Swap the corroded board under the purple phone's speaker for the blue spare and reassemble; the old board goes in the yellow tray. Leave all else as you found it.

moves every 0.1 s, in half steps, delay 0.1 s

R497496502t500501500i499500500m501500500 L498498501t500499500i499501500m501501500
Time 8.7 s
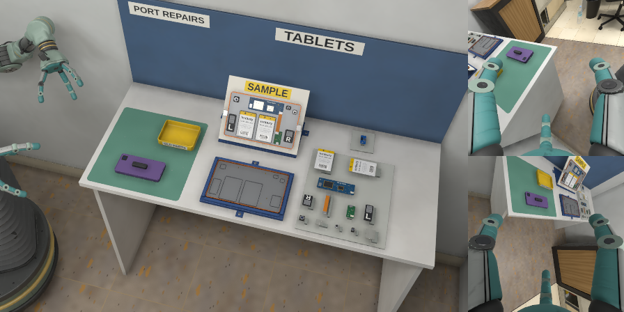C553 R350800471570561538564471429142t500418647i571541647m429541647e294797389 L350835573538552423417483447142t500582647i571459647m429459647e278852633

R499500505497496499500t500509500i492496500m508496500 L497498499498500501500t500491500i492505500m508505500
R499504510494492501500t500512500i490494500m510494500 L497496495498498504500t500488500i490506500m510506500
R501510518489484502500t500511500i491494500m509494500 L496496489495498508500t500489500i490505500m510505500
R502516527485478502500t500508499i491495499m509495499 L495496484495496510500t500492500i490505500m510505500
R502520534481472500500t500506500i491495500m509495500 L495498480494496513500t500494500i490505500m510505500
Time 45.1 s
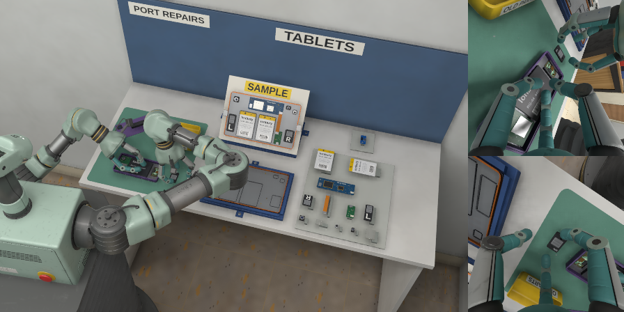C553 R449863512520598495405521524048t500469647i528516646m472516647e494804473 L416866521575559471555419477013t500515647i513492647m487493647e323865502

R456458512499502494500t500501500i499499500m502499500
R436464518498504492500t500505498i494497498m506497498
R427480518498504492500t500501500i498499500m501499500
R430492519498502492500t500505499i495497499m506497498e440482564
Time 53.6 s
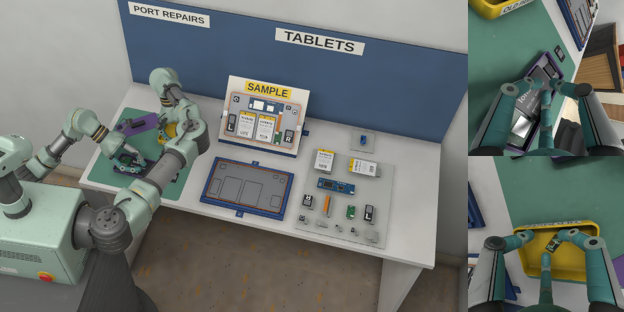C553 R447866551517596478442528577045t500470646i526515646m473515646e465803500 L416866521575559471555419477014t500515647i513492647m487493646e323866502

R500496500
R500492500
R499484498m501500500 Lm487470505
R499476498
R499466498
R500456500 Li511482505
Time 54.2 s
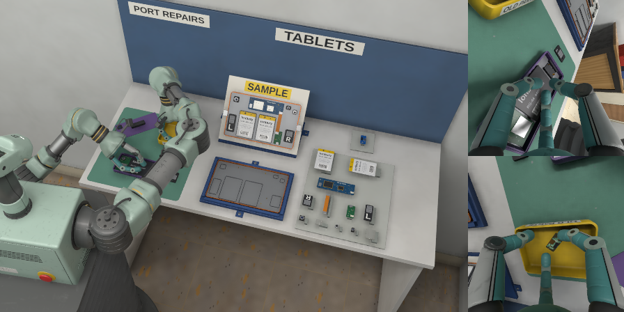C553 R447864551517596478442528577044t500470646i526515646m474515646e465801500 L416866521575559471555419477014t500515647i513492647m487493647e323866502

R500452500
R500464500
hold
R500494500500502500500
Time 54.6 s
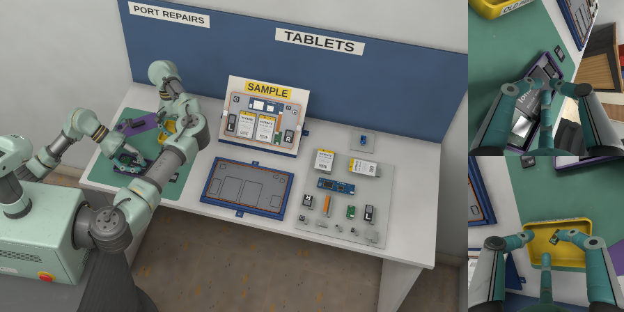C553 R447857551517596478442528577044t500470646i526515646m474515646e465797500 L416866521575559471555419477014t500515647i513492647m487493647e323866502

hold
hold
hold
R501482497500498500500 L498518501
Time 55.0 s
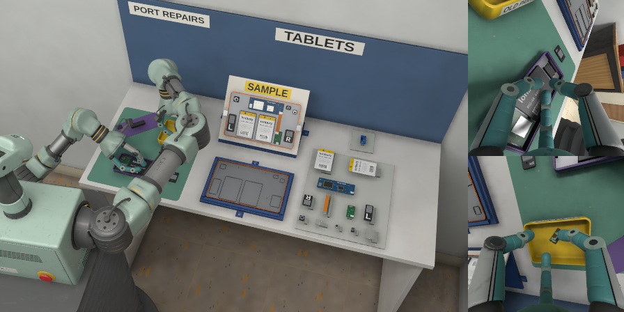C553 R447857551517596478443528577044t500470646i526515646m474515646e465797500 L416866521575559471555419478014t500515647i513493647m487493647e323866502

R505464492 L498508501
R515442479500494500500e522470482 L498496501i511482505
R528432462500492500500 L497488499
R545430440500486500500 L497482499i509487504m488475504
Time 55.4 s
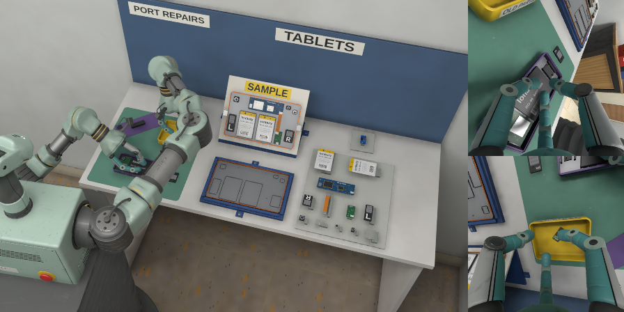C553 R450850549517596478441528576044t500470646i526515646m474515646e469792497 L417864521575560470555420478022t500515647i516486649m485486649e324865503

R558434423500482500500 L497478499i506490502m491478502
R569442409500478500500 L495468499i502493501m494482501
R574452402500476500500 L487458498i498498499m497488500
R577460400500476500500 L471444501i494513497m499495500
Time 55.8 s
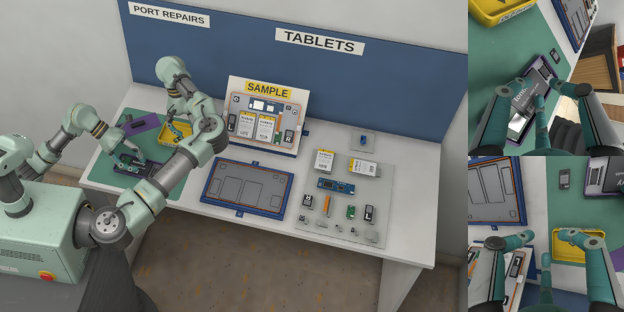C553 R460840536519596481433527569044t500470646i526515646m474515646e482786485 L416859521574560471556420478040t500515647i520476651m480468651e324862505

R576468398500476500500 L451434504i493515496m505512498e475474524
R578474397497476499500e570490399 L427436507i494513497m508520497e455478522
R578478397497476499500e565488395 L407444509i496506498m508519496e439482518
R578482397497476499500e559492389 L397462511m504514497e426488512
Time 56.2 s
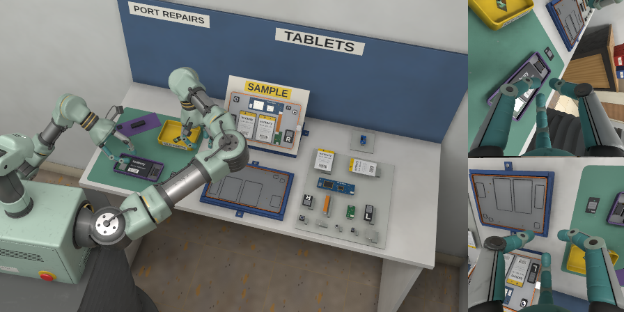C553 R474836519522596484424527559044t500470646i526515646m474515646e495783467 L406850523574560471556420478018t500515647i513491648m486485649e317859509

R578484397500476500500 L397474511
R580488396500474500500 L408486511500500500500i500501499
R581492398500474500500e544520383 L423494507
R576496401497476499500 L442502505
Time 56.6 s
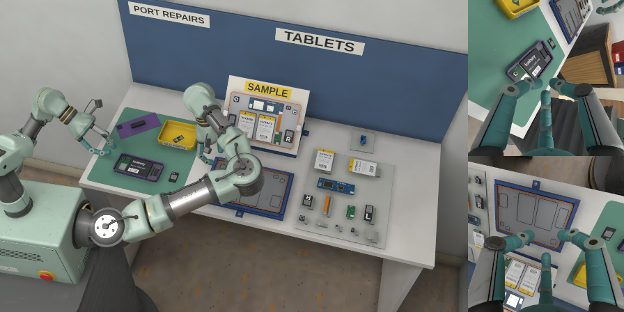C553 R487834503524596488416527547044t500470646i526515646m474515646e504785447 L391847525574560471556420478014t500515647i513493647m487492647e305858510

R571498408497478499500 L457506503
R561500419499482498500 L475506501
R554504430500484500500 L487504501
R541506445500488500500
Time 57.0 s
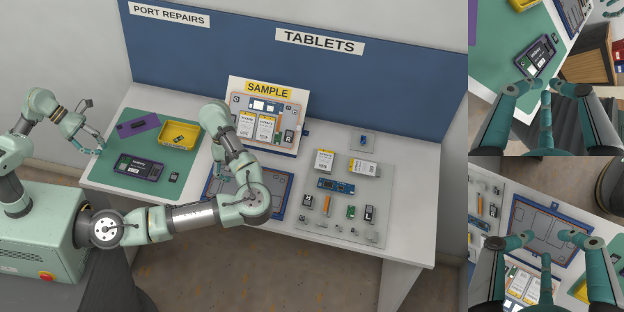C553 R498835489525596490411527537044t500470646i526515646m474515646e509791430 L386848525574560471556420478014t500515647i513493646m487492647e300858509

R529508459500490500500
R516504476
hold
R500498496
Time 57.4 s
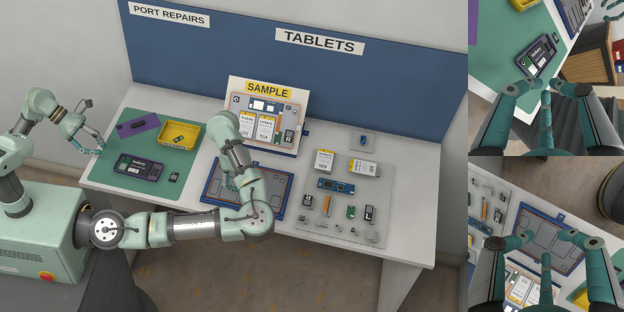C553 R503836484525596491410527533044t500470646i526515646m474515646e509794424 L386848525574560471556420478014t500515647i513493646m487492647e300858509

hold
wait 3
R495496496
hold
hold
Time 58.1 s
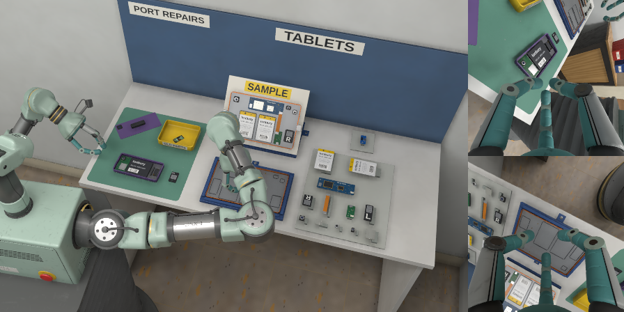C553 R503836484525596491410527533044t500470646i526515646m474515646e509794424 L386848525574560471556420478014t500515647i513493646m487492647e300858509

hold
hold
B499497502
B497490504
B495482508
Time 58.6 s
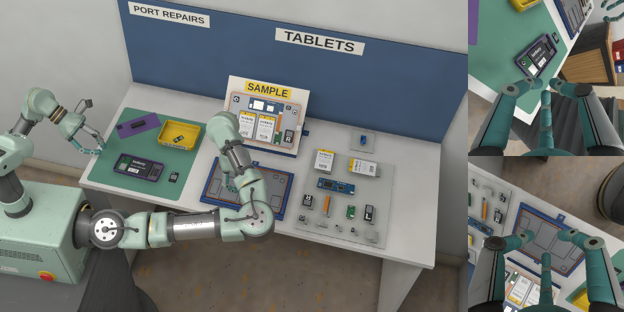C553 R503836484526596491409527533044t500470646i526515646m474515646e511794424 L386848525575560471556420479014t500515647i513493646m487492647e301858508

R503498493500500500500 B493475511
B491468515
L503498498500498500500 B490461517
B488455520
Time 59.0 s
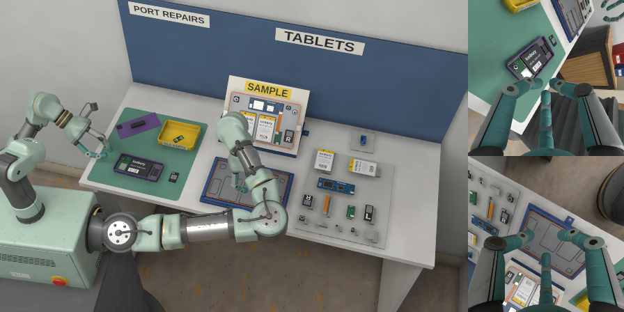C553 R512836484526596492408527529044t500470646i526515646m474515646e522795424 L394848521576560474557420481014t500515647i513493646m487492647e309858500

B487449523
B485444526
B484439528
B483435529
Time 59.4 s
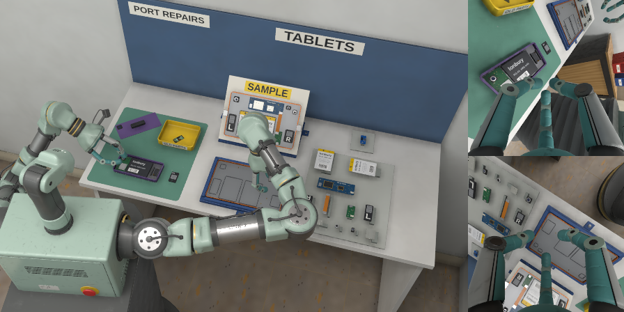C553 R528836485527596494407527523044t500470646i526515646m474515646e542794427 L408848514577560480558420485014t500515647i513493646m487492647e325858488

B483432531
L499498498 B482429532
B482427533
B481426533
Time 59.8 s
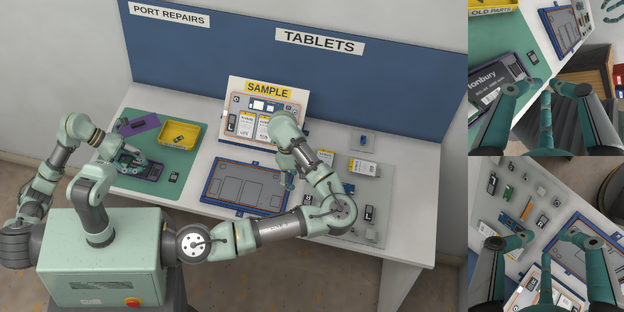C553 R549836489527596496405527514044t500470646i526515646m474515646e568794432 L426848507579560487559420491014t500515647i513493646m487492647e346858473

B481426533
B481427533
B482428533
B483431532
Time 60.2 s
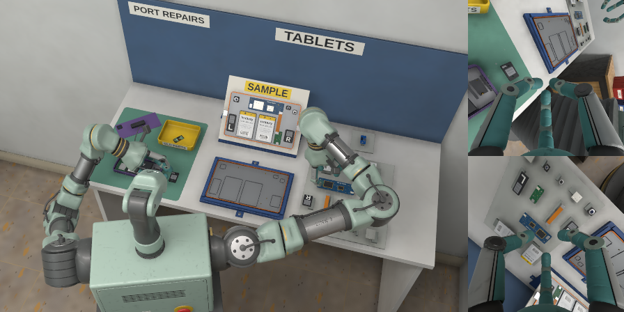C553 R570836494527596499404527505044t500470646i526515646m474515646e594794439 L446848501580560495560420496014t500515647i513493646m487492647e369858460

B483434530
B484437528
B485441526
B486446525
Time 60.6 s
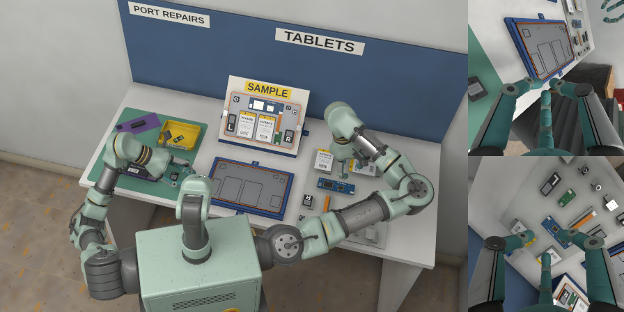C553 R588836501527596501404527498044t500470646i526515646m474515646e616794448 L464848497580560501560420501014t500515647i513493646m487492647e390858451

B487452522
B489458519
B490465516
B492472513
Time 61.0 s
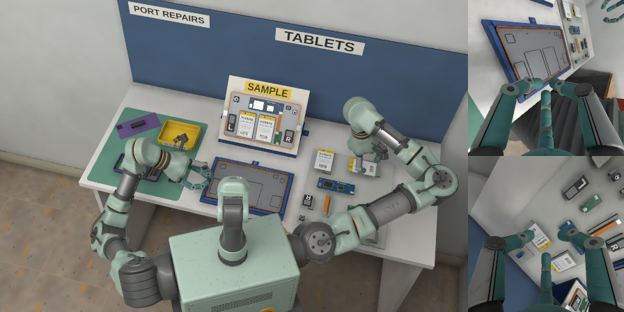C553 R600836507527596502404527492044t500470646i526515646m474515646e631794455 L476848496580560505560420504014t500515647i513493646m487492647e405858445

B494479510
B497487506
B498494503
hold
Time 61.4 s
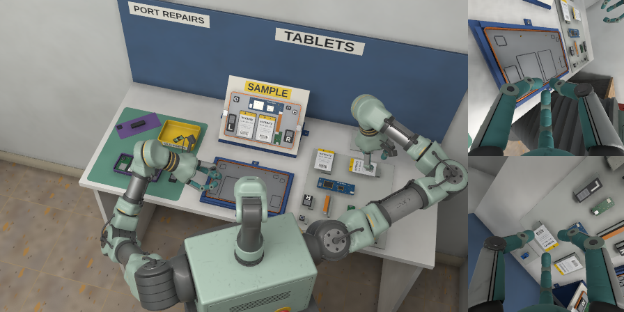C553 R604836509527596503404527490044t500470646i526515646m474515646e636794458 L481848495579560507560420506014t500515647i513493646m487492647e410858443

hold
hold
hold
hold
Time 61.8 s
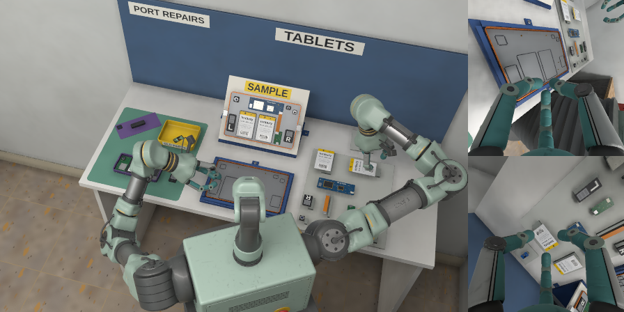C553 R603836508527596503404527490044t500470646i526515646m474515646e636794458 L480848495580560507560420506014t500515647i513493646m487492647e411858443

hold
hold
hold
R501504509500502500500t500501500i498499500m501499500
R504512526500506500500t500506499i493496498m507496498
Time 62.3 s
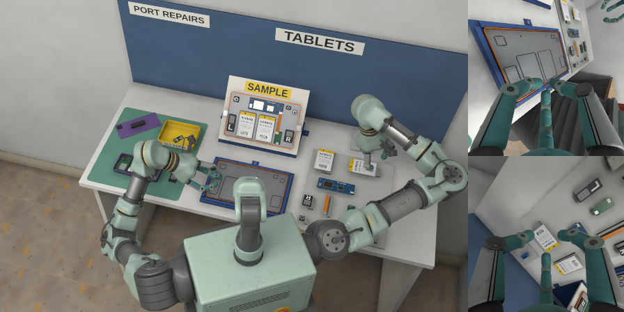C553 R604836508527596503404527490044t500470646i526515646m474515646e636794458 L480848495580560507560420506014t500515647i513493646m487492647e411858443

R508516549500512500500t500502499i497499499m502498499
R510516571500516500500t500507498i492495497m508495497
R513514591502520499500t500498501i503502501m497501501
R515516603502522499500m497502502
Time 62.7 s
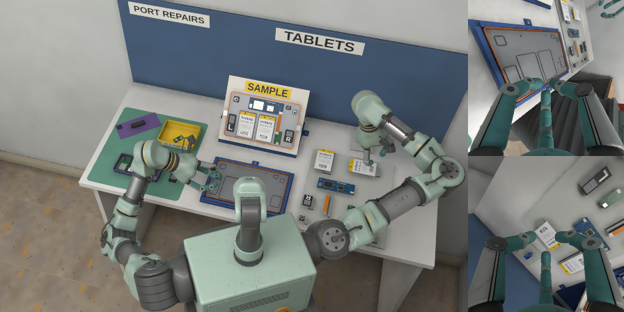C553 R605839517527596500404527497031t500475645i520512644m480512644e632793464 L480848495580560507560420506014t500515647i513493646m487492647e411858443

R517518609502524499500i505503502
R518524611502524499500
R516532607502524499500
R515540598502522499500
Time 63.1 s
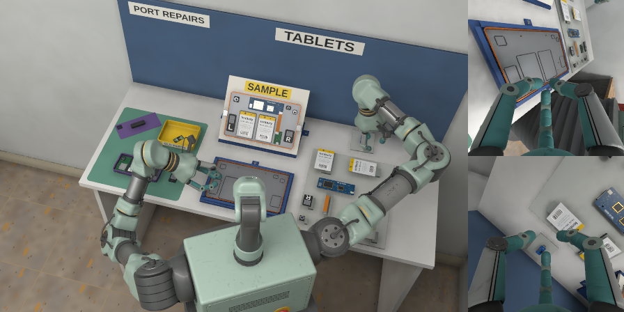C553 R608843535527596496404527510040t500472647i525514646m476514647e623792476 L480848495580560507560420506014t500515647i513493646m487492647e411858443

R512546582502518499500
R509550562502512499500
R506548541502508499500
R505542523
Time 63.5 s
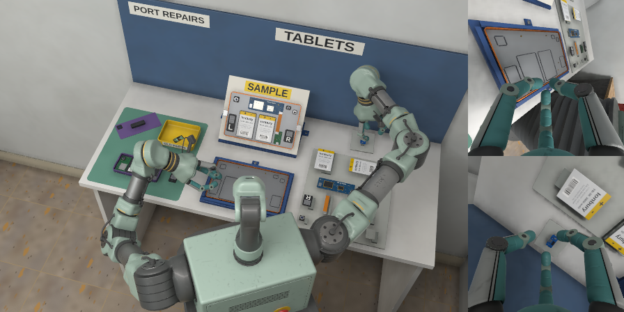C553 R610851549527596494406528519041t500472647i525514646m475514647e615795485 L480848495580560507560420506014t500515647i513493646m487492647e411858443

R501530509
R499518503
hold
R499500498
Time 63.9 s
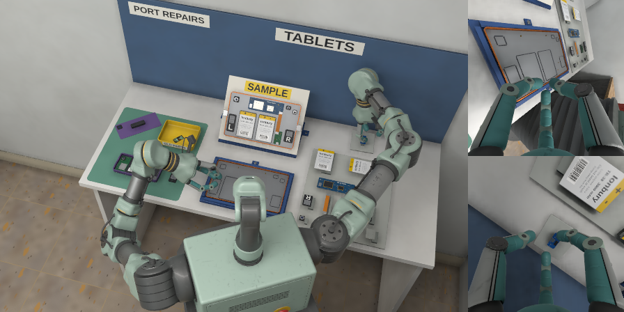C553 R610857551527596494406528520041t500472647i525514646m475514647e613797486 L480848495580560507560420506014t500515647i513493646m487492647e411858443

hold
hold
R496510493
R495522491503502501500
R495530491
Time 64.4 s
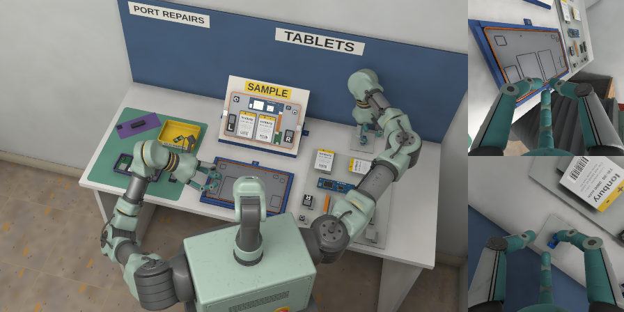C553 R610858551527596494406528520041t500472647i525514646m475514647e614798486 L480848495580560507560420506014t500515647i513493646m487492647e411858443

R497526495
R498520497
R498514497
R498510497
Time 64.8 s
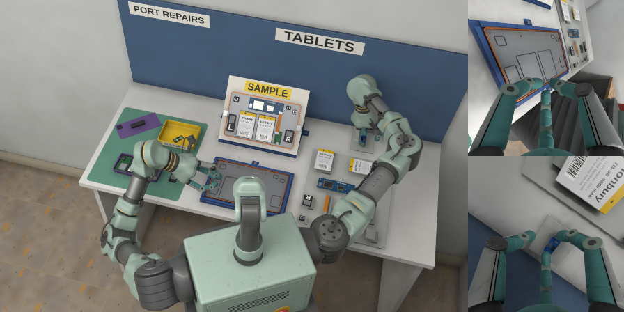C553 R610863551527596495406527521041t500472647i525514646m475514647e614800486 L480848495580560507560420506014t500515647i513493646m487492647e411858443

R498504497
R498500492
R498500489
R497498488
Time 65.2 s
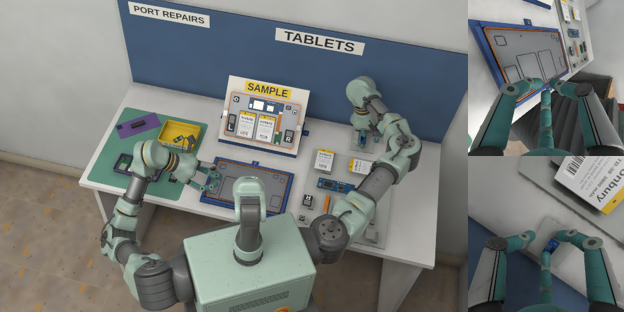C553 R610864550527596495406527522040t500472647i525514646m476513646e615801485 L480848495580560507560420506014t500515647i513493646m487492647e411858443

R497498488
R497492490m499502501
R499488494
R500484500
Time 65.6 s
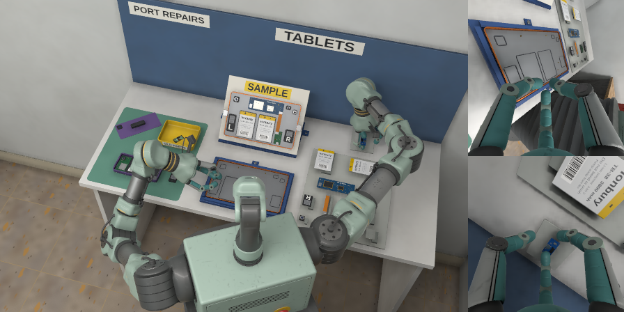C553 R610864549527596495406527522040t500472647i525514646m476514647e616800484 L480848495580560507560420506014t500515647i513493646m487492647e411858443

R501482506
R500484512
R501488513
R500492512
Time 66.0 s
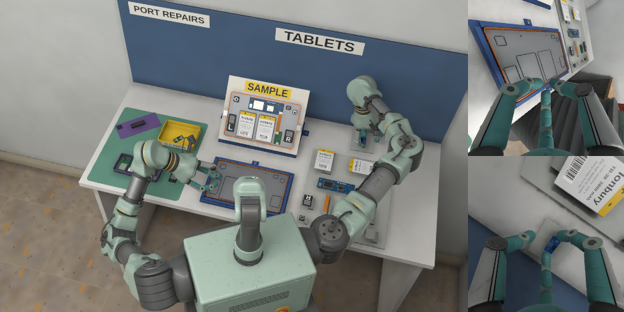C553 R610862550527596495406527522041t500472647i525514646m475515647e614800486 L480848495580560507560420506014t500515647i513493646m487492647e411858443

hold
R500496500
hold
hold
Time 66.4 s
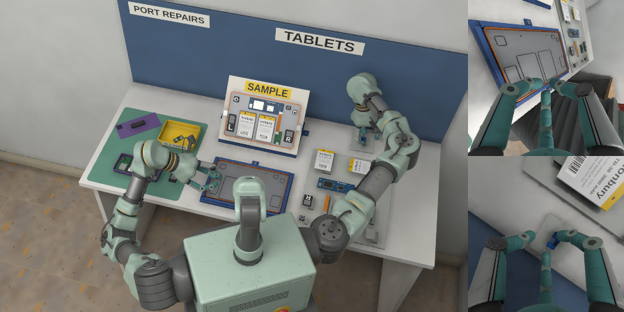C553 R610861552527596495406527521041t500472647i525514646m475515647e613800486 L480848495580560507560420506014t500515647i513493646m487492647e411858443

R500500496499500498500
R500504496
R500508496
R498510497
R498508497
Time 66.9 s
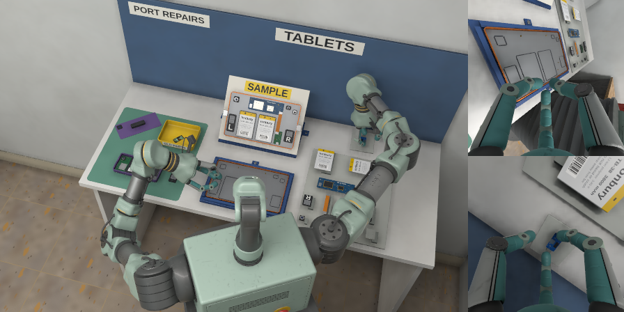C553 R610863551527596494406528521041t500472647i525514646m475515647e613800487 L480848495580560507560420506014t500515647i513493646m487492647e411858443

R498506497t500504500i497498500m504497499
Rt500503499i497498499m504497498
R498502497t500505498i494497498m507496497
Rt500504498i495497498m506497498
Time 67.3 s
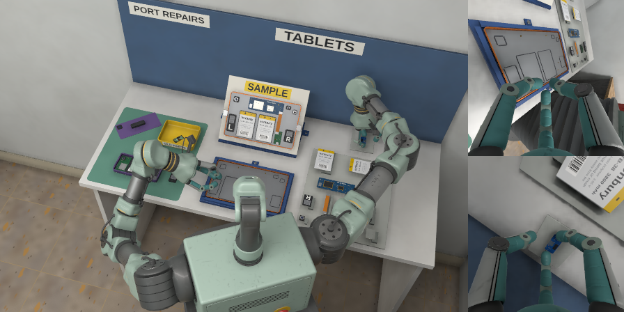C553 R610864551527596494406528521035t500475646i523513646m478512646e613801487 L480848495580560507560420506014t500515647i513493646m487492647e411858443

Rt500503499
hold
hold
hold
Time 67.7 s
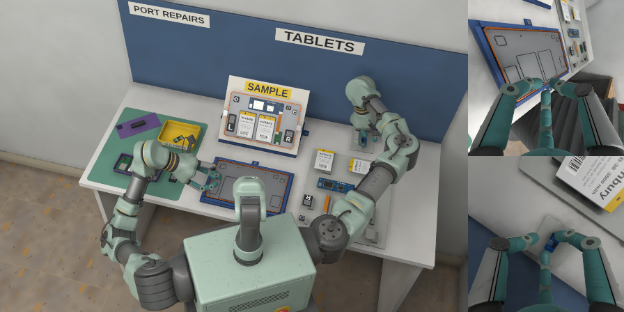C553 R610865551527596494406528521031t500478645i523511646m479510645e613801487 L480848495580560507560420506014t500515647i513493646m487492647e411858443

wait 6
R501496497
R501494497
R501490497
R498484497
R498476497
R498470497
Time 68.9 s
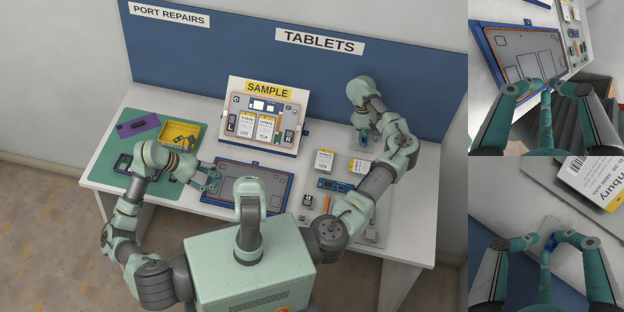C553 R610863551527596494406528521031t500478645i522511646m479511646e613800486 L480848495580560507560420506014t500515647i513493646m487492647e411858443

R498466497
R498462497
R498464497
R499472498
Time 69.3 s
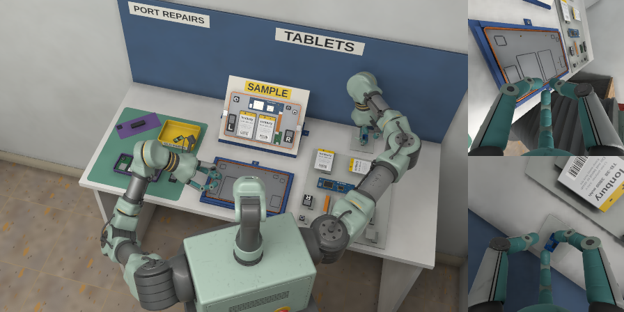C553 R610859551527596494406528521031t500478645i522511646m479511646e613798486 L480848495580560507560420506014t500515647i513493646m487492647e411858443

hold
R499492498
hold
hold
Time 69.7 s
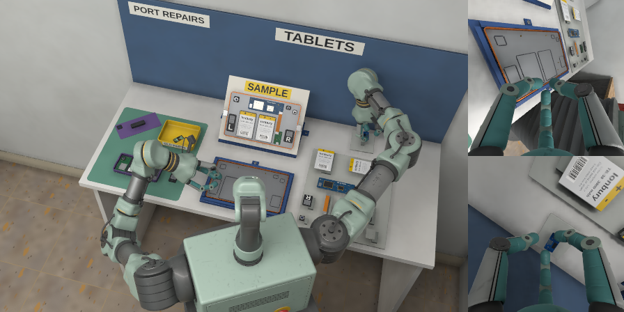C553 R610856551527596494406528521031t500478645i522511646m479511646e613798486 L480848495580560507560420506014t500515647i513493646m487492647e411858443

hold
R497480495
R498462492
R495438480500498500500
R494424464498494501500e519462477
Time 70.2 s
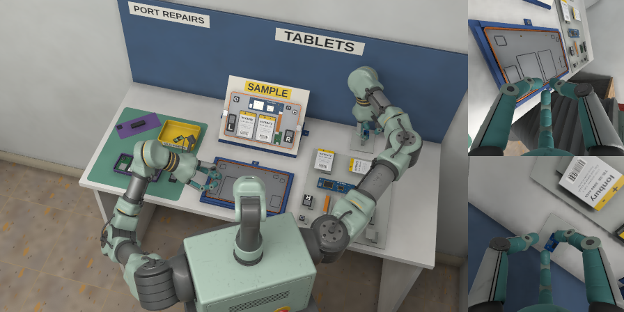C553 R610852551527596494406528521031t500478645i522511646m479511646e614796486 L480848495580560507560420506014t500515647i513493646m487492647e411858443

R491416438498486501500
R487416412498480501500
R482426389500476500500
R479442377500474500500
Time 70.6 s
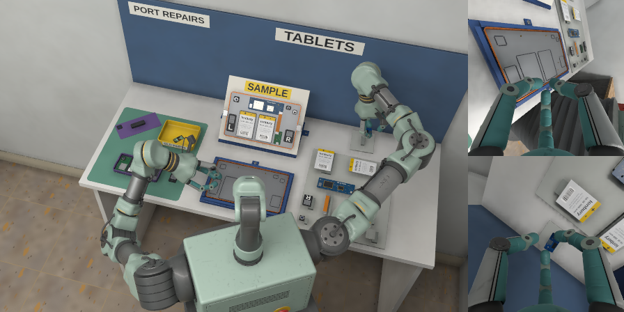C553 R608839539527596497405528512031t500478645i522511646m479511646e622790477 L480848495580560507560420506014t500515647i513493646m487492647e411858443

R480460374498474501500
R480476379498474501500
R482488392498478501500
R484496407497480499500
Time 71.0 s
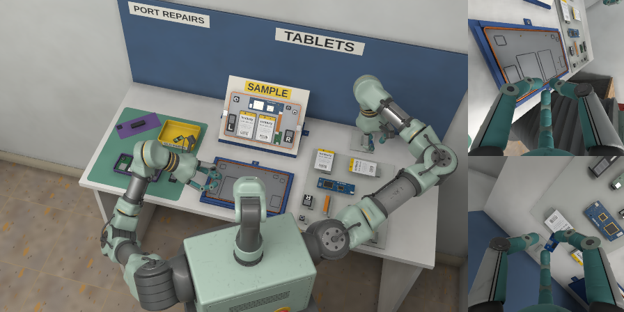C553 R605834520527596501404527498031t500478645i522511646m479511646e632791464 L480848495580560507560420506014t500515647i513493646m487492647e411858443

R487504428497486499500
R490508445497490499500
R494508466498494501500
hold
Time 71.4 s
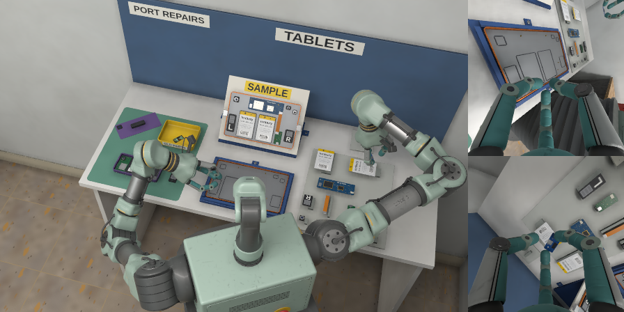C553 R604835510528596502404528491031t500478645i522511646m479511646e635793459 L480848495580560507560420506014t500515647i513493646m487492647e411858443

hold
hold
hold
B500502499
B502506497
